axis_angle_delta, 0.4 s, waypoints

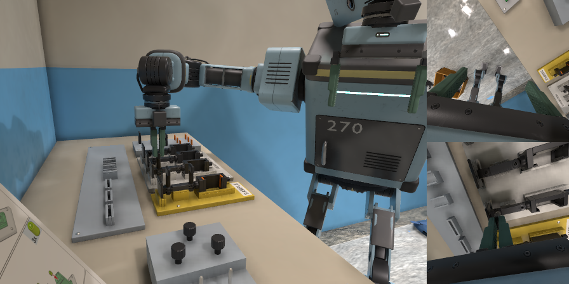R 446 -470 82, 1 0 -100, -76 65 -1, 6. L 432 -4 250, 0 0 -100, 0 -100 0, 110. Base. Camera 969 -13 300, -84 -47 -27, -49 87 2

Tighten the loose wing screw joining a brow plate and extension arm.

right position: 0.0 -0.1 -0.1; rotation: -0.90 0.43 0.00 0.1; gripper: 3.4
left position: 0.0 0.0 0.0
